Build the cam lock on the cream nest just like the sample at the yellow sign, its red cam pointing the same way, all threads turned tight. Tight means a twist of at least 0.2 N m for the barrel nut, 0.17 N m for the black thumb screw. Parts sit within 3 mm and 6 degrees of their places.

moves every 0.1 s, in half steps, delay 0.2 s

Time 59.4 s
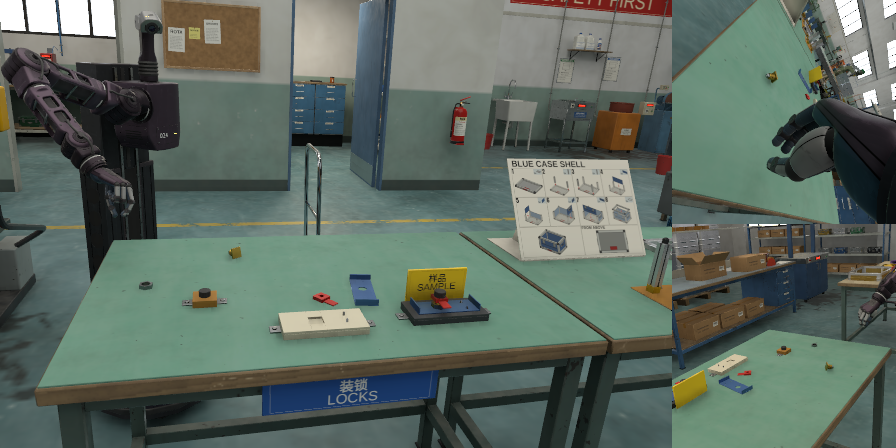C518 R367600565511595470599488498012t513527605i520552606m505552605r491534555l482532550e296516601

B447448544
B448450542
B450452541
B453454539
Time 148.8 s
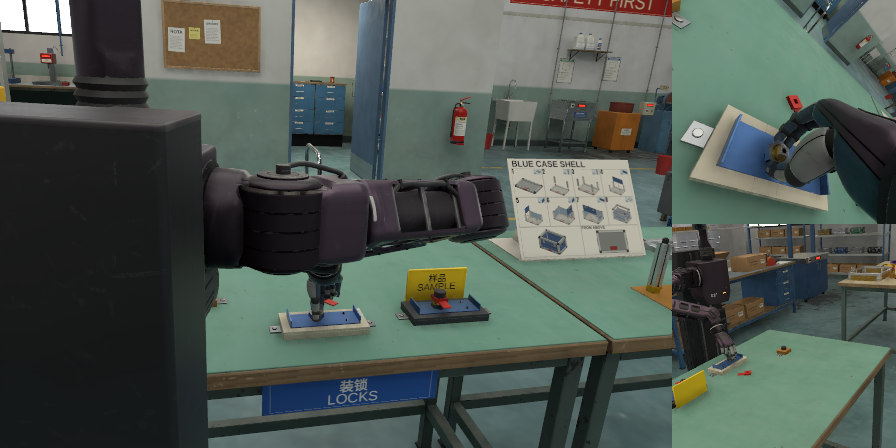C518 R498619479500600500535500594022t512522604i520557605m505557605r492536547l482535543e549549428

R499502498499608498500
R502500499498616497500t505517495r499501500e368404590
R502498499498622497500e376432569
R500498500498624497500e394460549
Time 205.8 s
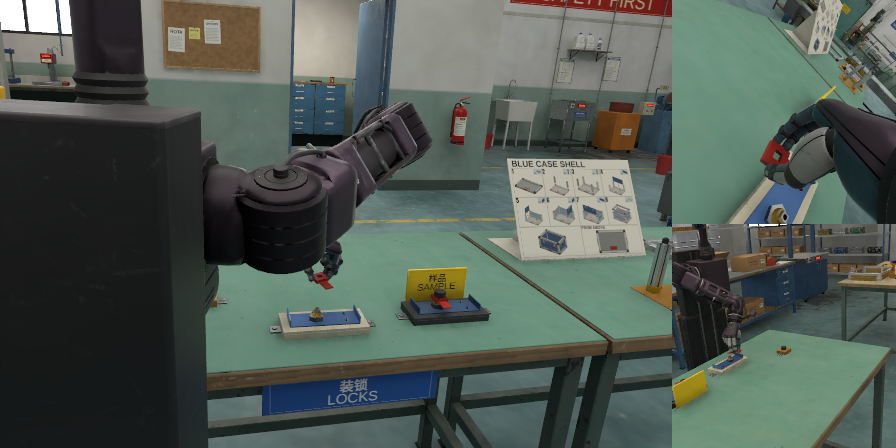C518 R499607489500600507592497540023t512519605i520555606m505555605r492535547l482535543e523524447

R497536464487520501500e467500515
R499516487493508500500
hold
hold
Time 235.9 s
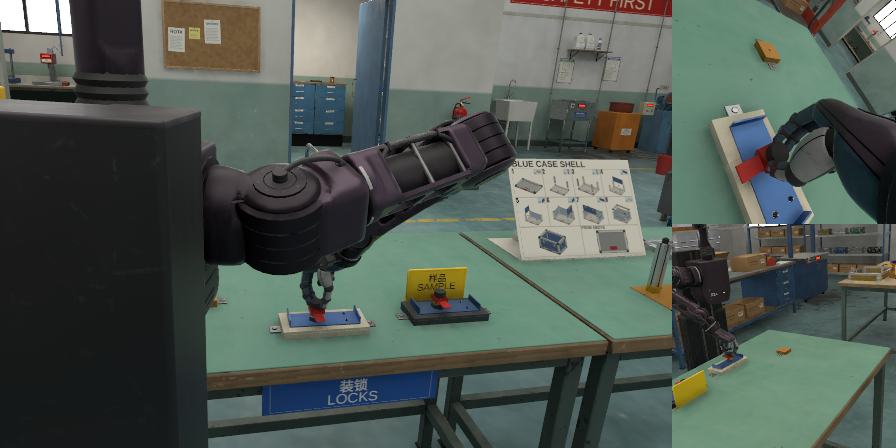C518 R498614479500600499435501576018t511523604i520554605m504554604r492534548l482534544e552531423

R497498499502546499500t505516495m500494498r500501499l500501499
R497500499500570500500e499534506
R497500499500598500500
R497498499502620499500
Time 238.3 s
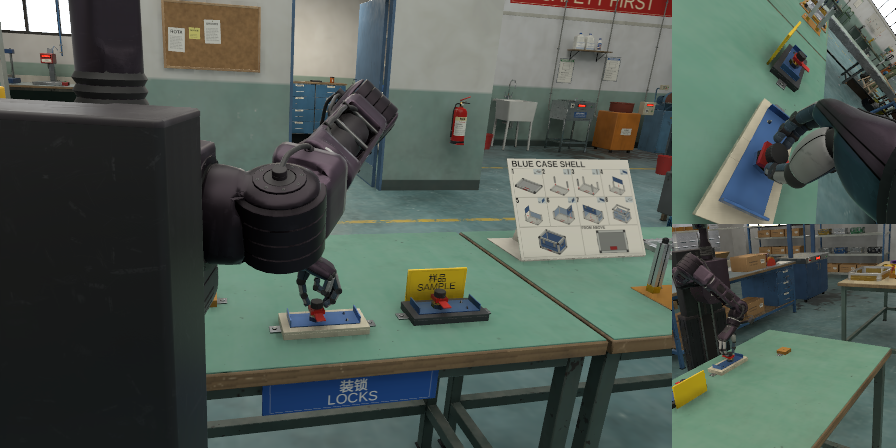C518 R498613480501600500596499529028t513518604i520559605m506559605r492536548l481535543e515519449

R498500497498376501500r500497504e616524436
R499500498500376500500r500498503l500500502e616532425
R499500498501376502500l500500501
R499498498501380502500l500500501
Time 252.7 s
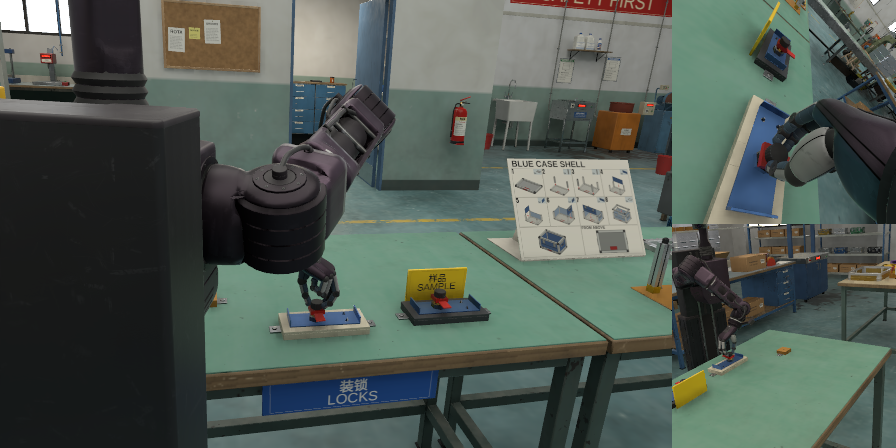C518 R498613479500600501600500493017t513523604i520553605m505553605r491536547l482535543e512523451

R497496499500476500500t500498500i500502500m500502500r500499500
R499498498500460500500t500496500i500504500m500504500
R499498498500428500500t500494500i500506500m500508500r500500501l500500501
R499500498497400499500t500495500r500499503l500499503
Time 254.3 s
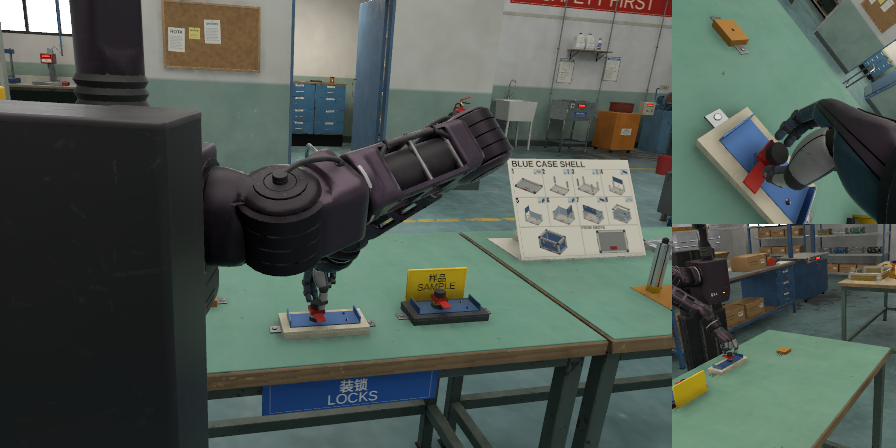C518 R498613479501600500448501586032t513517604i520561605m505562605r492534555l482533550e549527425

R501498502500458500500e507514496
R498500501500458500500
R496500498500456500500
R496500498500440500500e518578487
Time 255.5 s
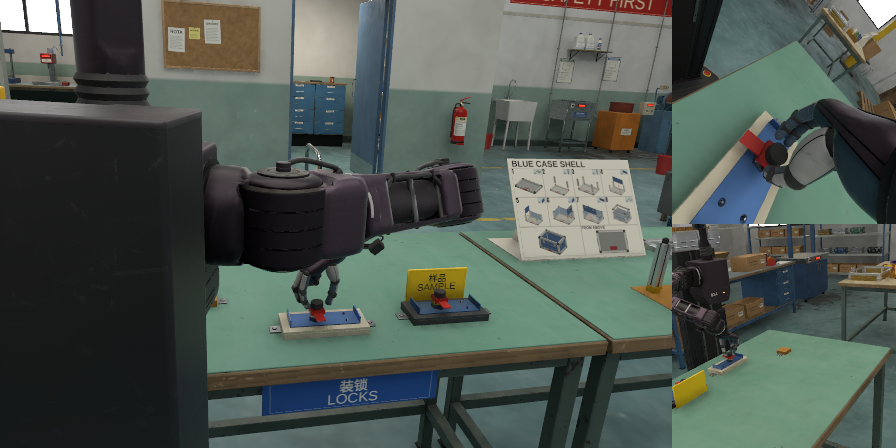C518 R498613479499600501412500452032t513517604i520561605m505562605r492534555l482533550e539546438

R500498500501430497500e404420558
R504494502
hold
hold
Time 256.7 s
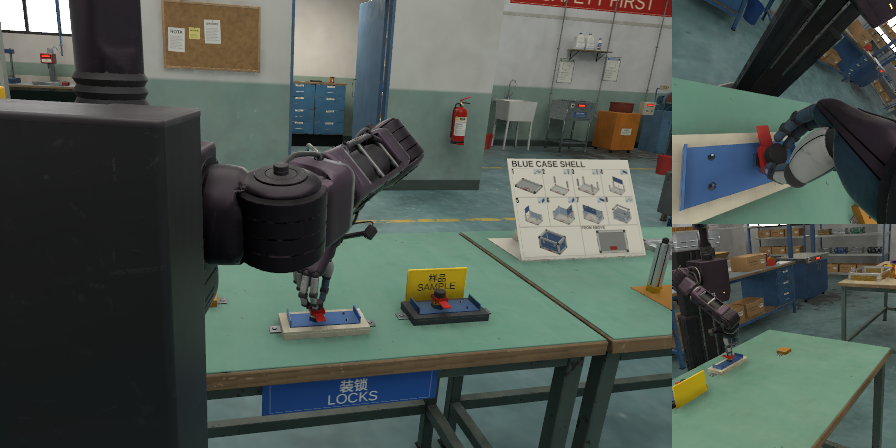C518 R498613479500600500448500414023t513522604i520558605m505558605r492534555l482533550e525535448

R496500498500570500500t500499500m500499500e567526457
R499502498500600500500t500507498i499498499m500498498r500500499e594538431
R501500497503618501500t501514496i499495498m500495497r500500498l500500498e600532418
R501498497503624501500t502518495i499493498m500492497l501500498e590520414
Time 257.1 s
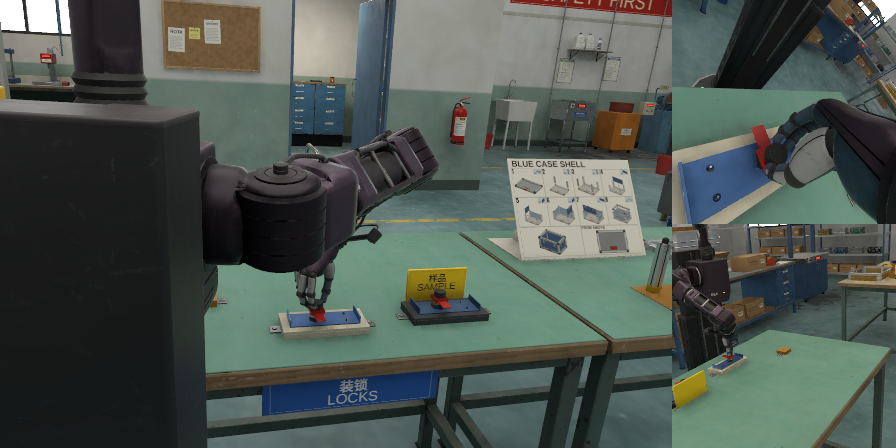C518 R498614479501600500418501442021t512521604i520554605m505555605r492534555l482533550e536539441

R499496498503622501500t503515496r500500498
R497498499503618501500i498492498m500491497r500500498l501501498
R497498499501592502500i498491497r500500498
R496498498501564502500r500500498l500500498
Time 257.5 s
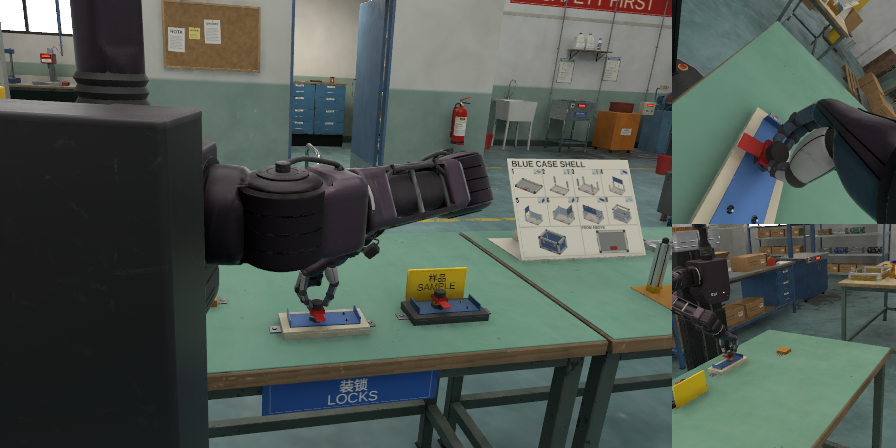C518 R498614479502600500401502510018t512524603i521555605m505555605r492534553l482533548e550540426

R497498499501546502500t502515496r500500498l500500498e500462496
R497498499502540499500
R497498499500538500500i499492498r500500498l500500498e484448512
R499498498500538500500e488464507
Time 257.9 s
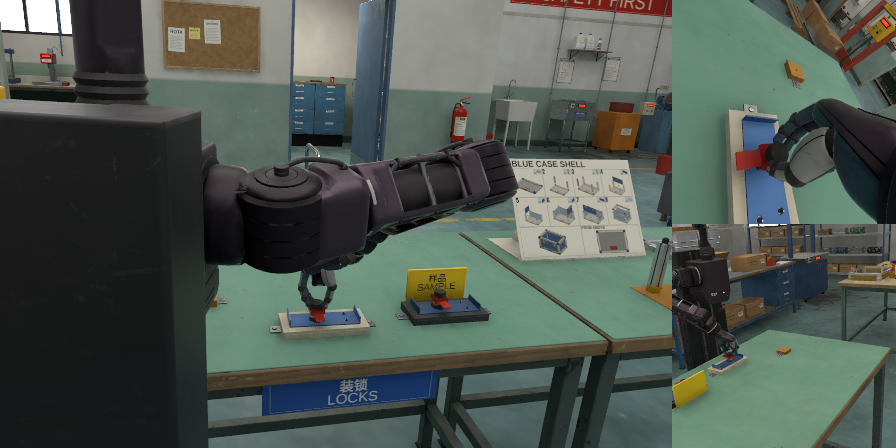C518 R498614479501600500414501551018t512523604i520554605m505554605r492534550l482534545e551533425

R498498497500540500500e501486494
R495498496500542500500r500501499l500501499
R496498498500542500500
R497498499500544500500
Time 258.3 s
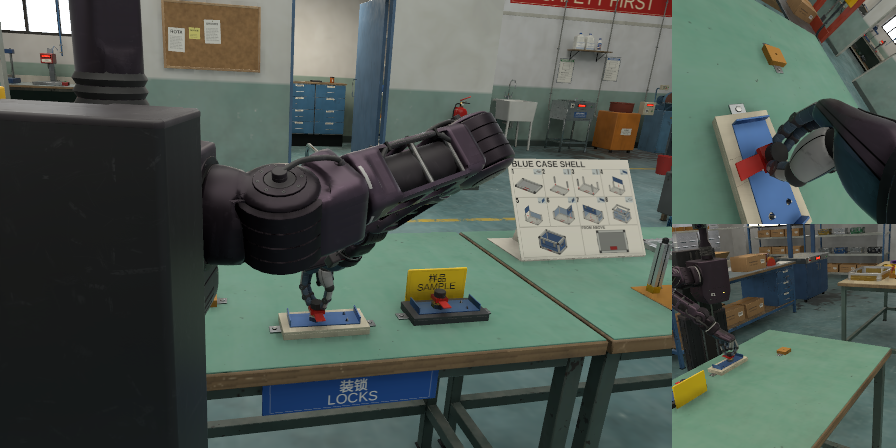C518 R498614479501600500432501574018t511523604i520553605m505554605r492534549l482534543e551529424

R497498499500544500500t505516496r499501499
R497498499502548499500
R497500499502572499500
R497498499502600499500e487538524
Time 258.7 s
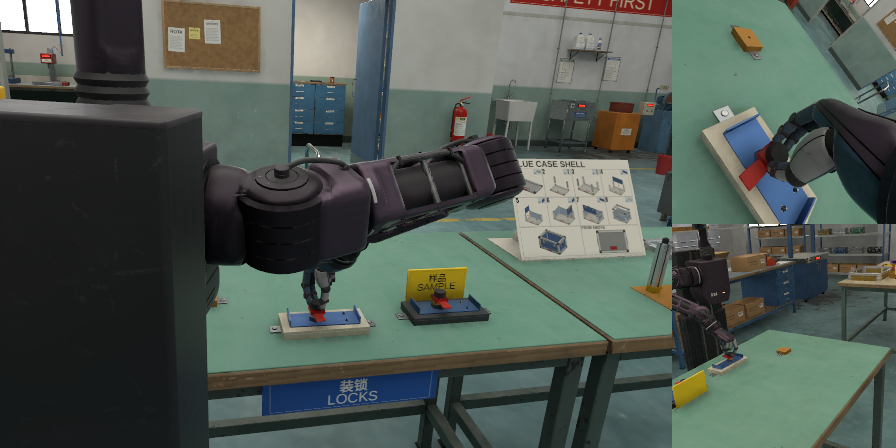C518 R498614479501600499453501588018t512523604i520553605m505554605r492535548l482535543e554537421

R497498499503620501500
R497498499503624501500e446510573
R494500499500622500500
R494500499499624498500
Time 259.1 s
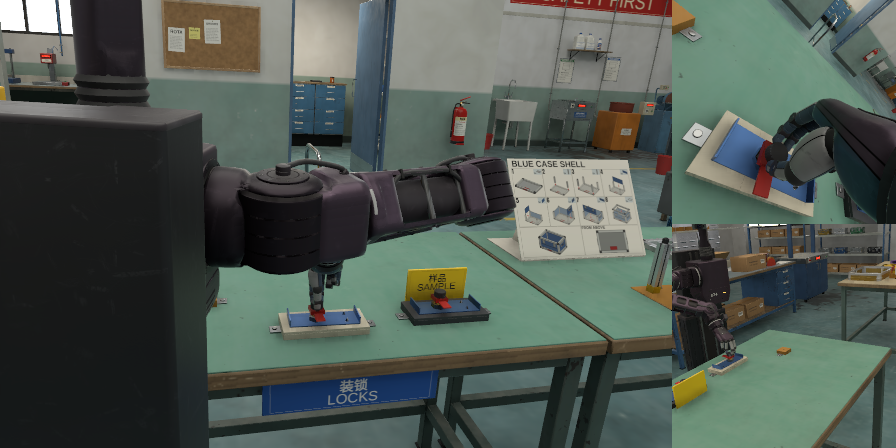C518 R498614479500600500517500599018t512523604i520554605m505554605r491535548l482535543e549543429

R497498499499624498500e360394605
R500496500500624496500e358402582
R500498500500626496500e377442556
R500498500499618498500e395460539
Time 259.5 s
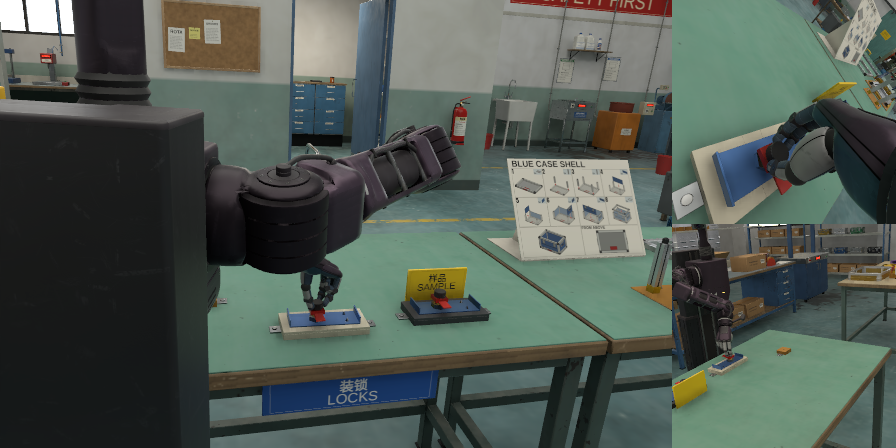C518 R498614479499600500588500547018t512524604i521554605m505555605r491535548l482535543e525528447

R500496500499580498500
hold
R499498498499508498500
hold
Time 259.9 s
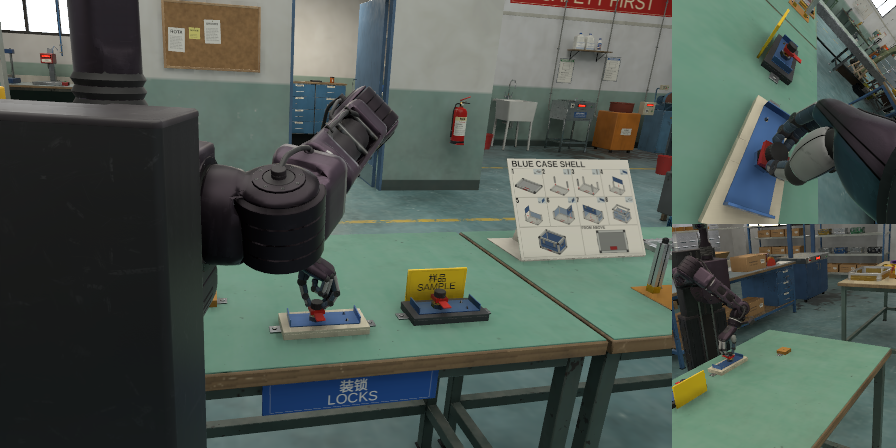C518 R498613480500600500600500494018t513524604i520554605m505554605r491535548l482535543e512523451

hold
R499498498500496500500t502508498i499496499m500496499
R499496498500490500500t499500500i500499500m500499500
R499496498500476500500t500498500i500502500m500502500
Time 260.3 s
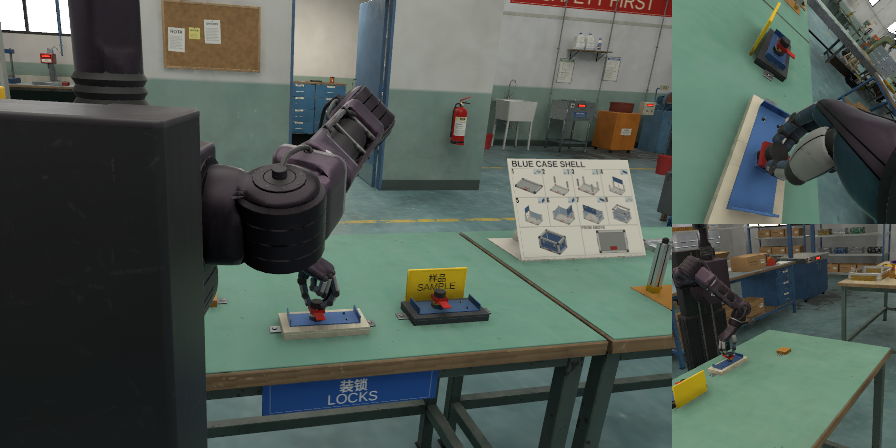C518 R498613480501600500600499493018t513524605i520554605m505554605r491535548l482535543e512523452

R499498498500460500500t500496500i500504500m500504500e503482493
R499498498500430500500t500495500i500507500m500507500r500500501l500500501
R498498497499402498500t500495500m500506500r500500503l501498502e537482480
R496498498499386498500t500498500r500499503l500499504e572496468
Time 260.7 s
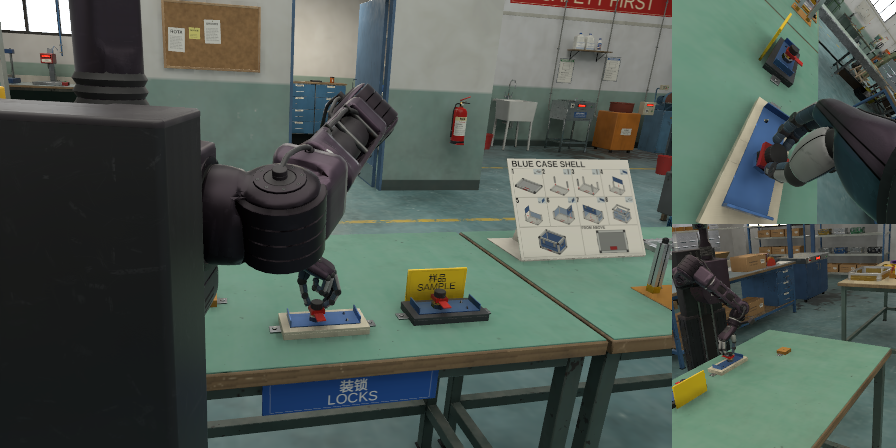C518 R499613480500600500599500513024t513520605i521557605m505557605r491535548l482535543e513520450

R498500497498384501500i499501500r500499506l500499503e595512456
R496500498498382501500r500499504e612524441
R496498498498382501500r500500504l500500501e620540424
R496500498501382502500l500500501e622554409
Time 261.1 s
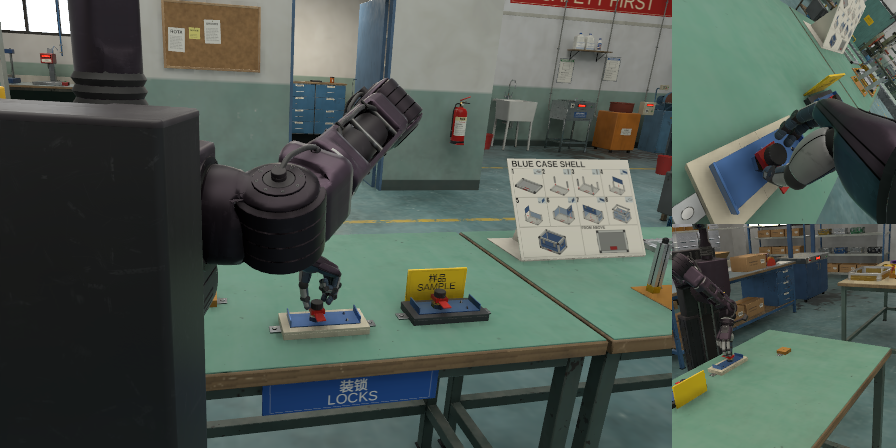C518 R498613479501600499564500577032t513517605i520562605m505562605r491534553l482533547e529521443

R501500497501382502500e611558402
R503500498501384502500l501500501e582544415
R502500499500388500500l501500501e541512449
R498500501501412502500l501500501
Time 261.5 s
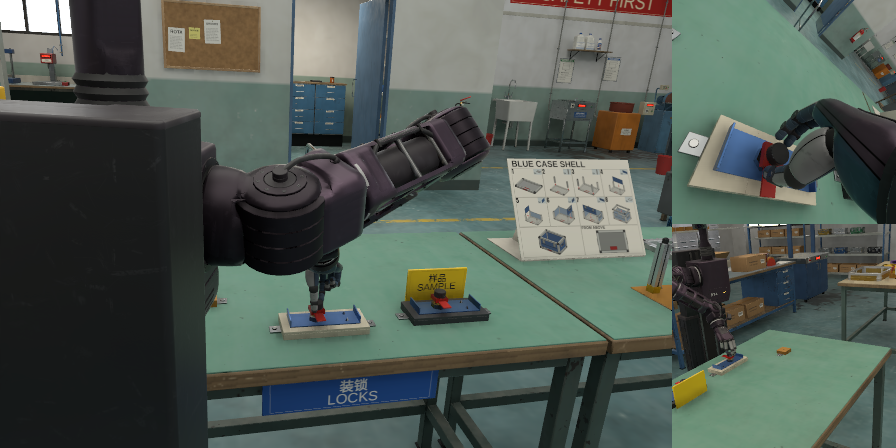C518 R498613479501600499491501600032t513517605i520562605m505562605r491534555l481533548e549530427

R498498504501438502500l500500501
R498498501501454502500l500500501
R500498500500460500500l500500501
R500500500500460500500e507516496
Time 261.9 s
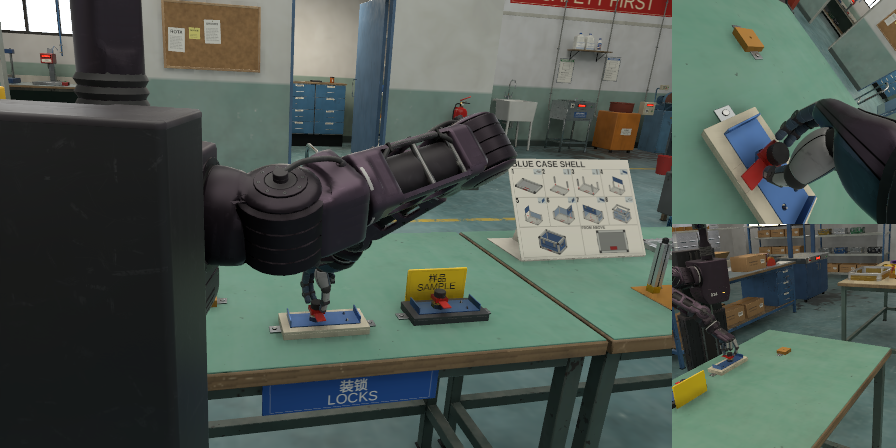C518 R498614479501600500440501580032t513517605i520562605m505562605r491534555l482533549e549527425

R498500501500456500500
R497502499500444500500e525576480
R498500497500430500500
R500498496500428500500
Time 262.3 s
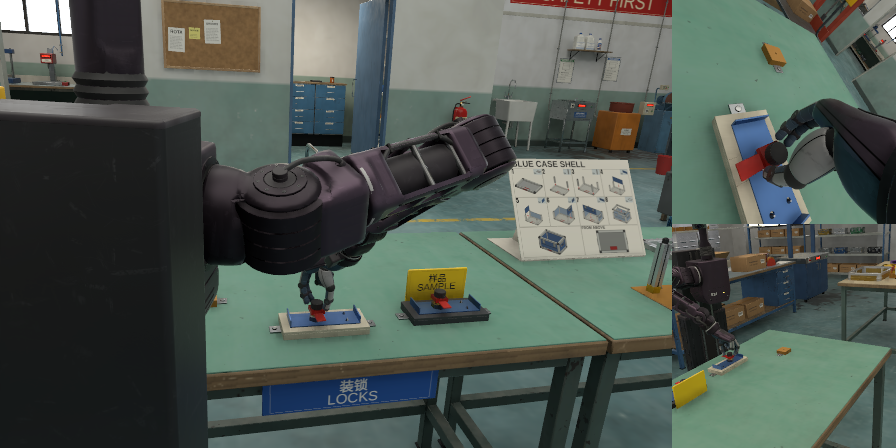C518 R498614480501600500420501560032t513517605i520562605m505562605r491534555l482533550e552534424

R496498498501452502500
R496498500501478502500
R497500499500496500500
hold
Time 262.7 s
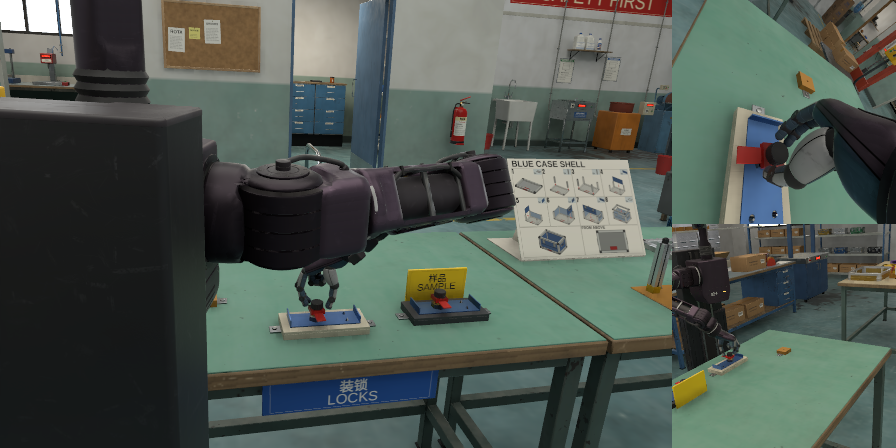C518 R498614479500600500403500526032t513517605i520562605m505562605r491534555l482533550e552542424

hold
Rt500502500i500498500m500499500
Rt500511500i500489500m500489500
Rt501509498i500496499m500496499r500500499
Rt500505500i500495500m500495500r500499500
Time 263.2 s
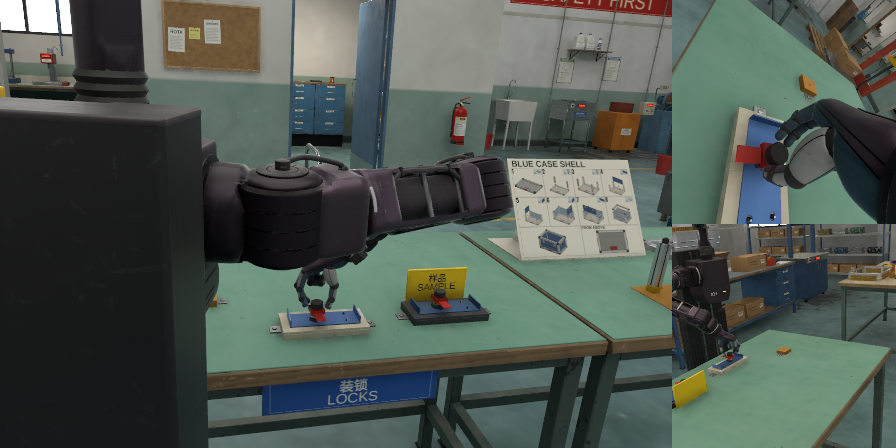C518 R498614479501600500403501526022t513522605i520556606m505557606r491534555l482533550e552542425

Rt500505499i500496499m500498499
Rt501515495i499489497m500491497r500500499l500500499
Rt503527489i498485495m500487494r500500497l501500498
Rt503530487i497484494m499486494
Rm499486494r500500498l501500498
R499498498500520500500i498484494r500500498l500500498
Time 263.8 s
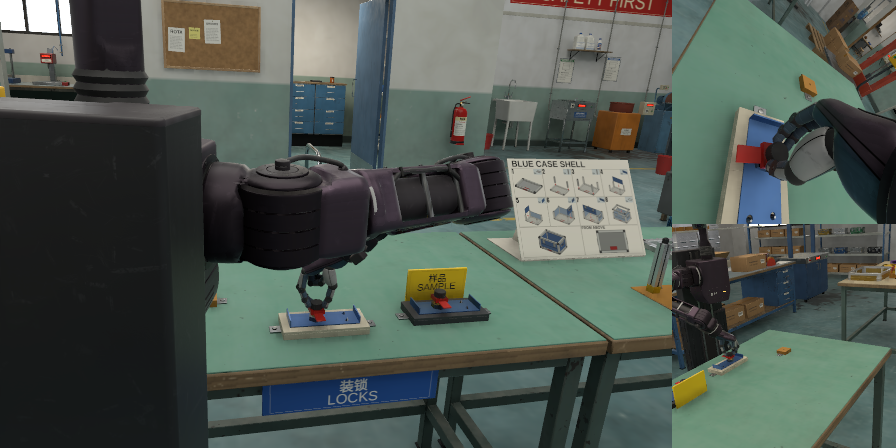C518 R498614479501600500403501526017t513525604i520554605m505554605r491533553l482533548e552542425

R499498498499554498500r500500498
R499498498502574499500r500500498l500500498
R497498499502572499500e508468486
R496498498501564502500r500500498l501501498e508498486
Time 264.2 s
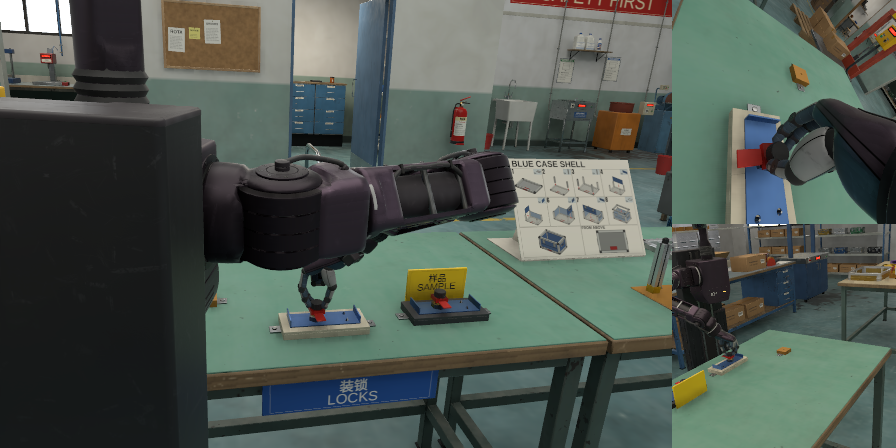C518 R499614479502600500414501552016t512525604i521554605m505554605r492533551l482533546e553538423

R496500498498566501500e518538475
R496498498500576500500
R498498501502580499500t506529487r500501498l500501499
R498498501503570501500
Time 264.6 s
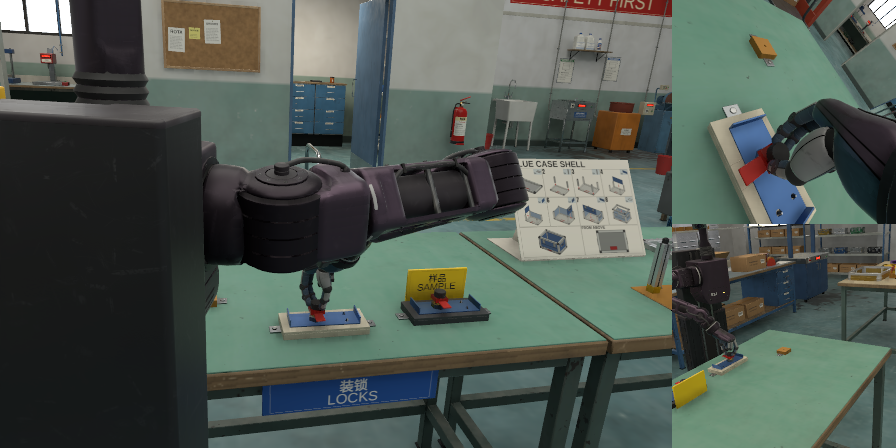C518 R498614479501600499445501583016t511525604i521553605m505555605r492533549l482534544e555541419

R498496501503554501500
R498498501500546500500
R498498501500544500500
R497498499500544500500r500501499
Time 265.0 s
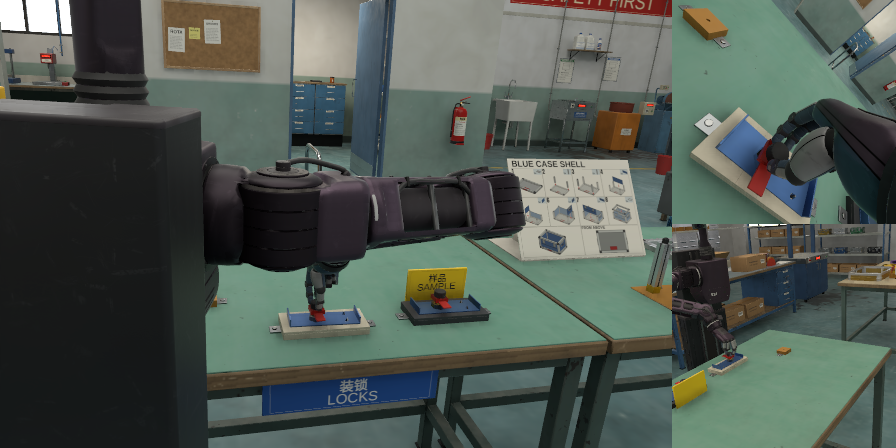C518 R498614479500600500482500598016t512525604i521553605m505554605r492534548l482535543e555546420

R499498498502542499500e484502524
R499498498502542499500
R498498501500542500500
R498498501500544500500
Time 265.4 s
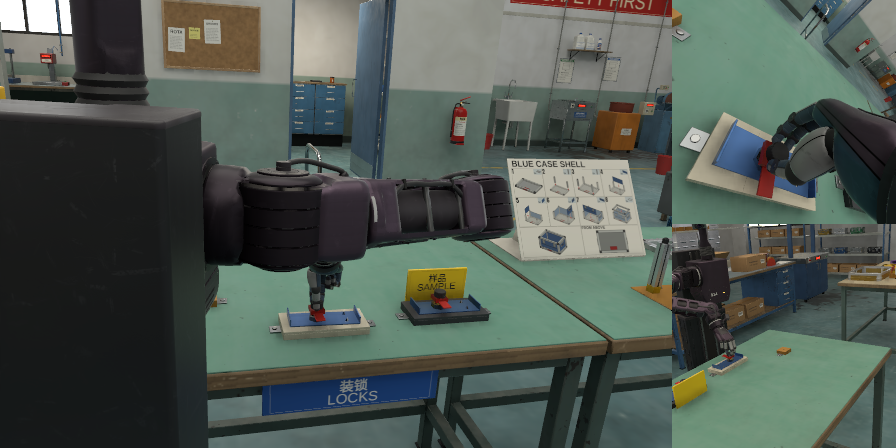C518 R498614479500600500514500599016t512525604i521553605m505554605r492535547l482535543e552547424

R497498499500542500500e476490533
R497498499500542500500e472474538
R497498499499542498500e466460544
R497498499499542498500
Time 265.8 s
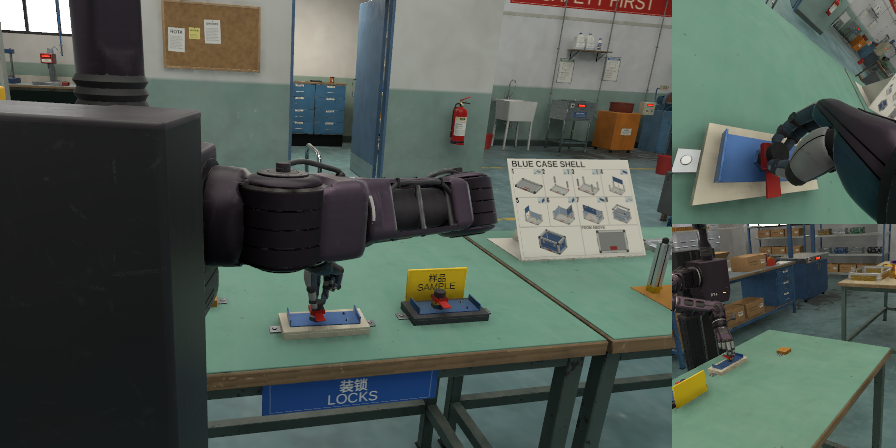C518 R498614479500600500538500592016t512525604i521553605m505554605r492535547l482535543e547546430

R499498498501542497500t507529487i496485494m500485493r500501500
R499498498502544499500e441436550
R500496500502544499500e439432547
R500496500500544500500e443450537
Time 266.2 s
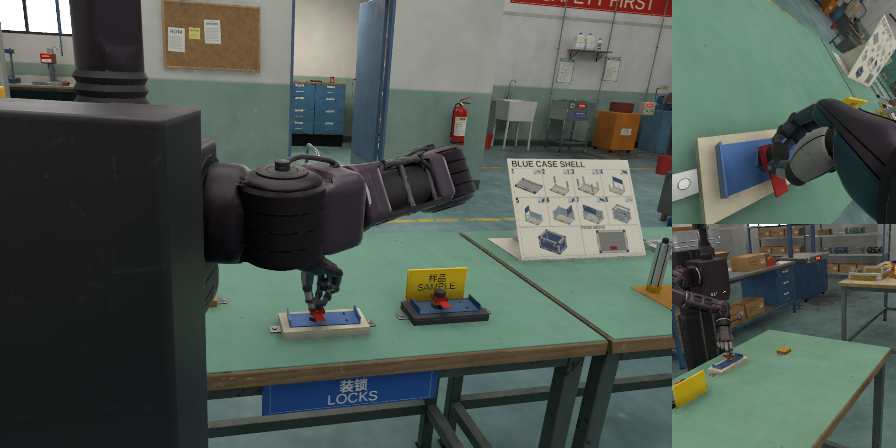C518 R498614479501600500562499578017t512524604i520553605m506554605r492536547l482535543e538537439

R499498498500544500500e451464530
R499498498500542500500e455474525
R499498498500542500500e455476523
R499498498499542498500e459482521
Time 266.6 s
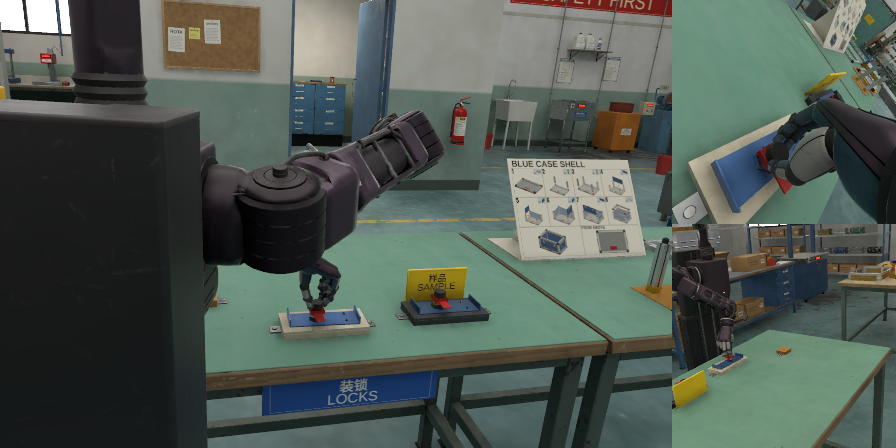C518 R498614479500600501582499557017t512524604i520553605m506554605r492536547l482535543e528529445

R499498498499538498500e466488516
R499498498500522500500
Rt509529487
R499498498500502500500
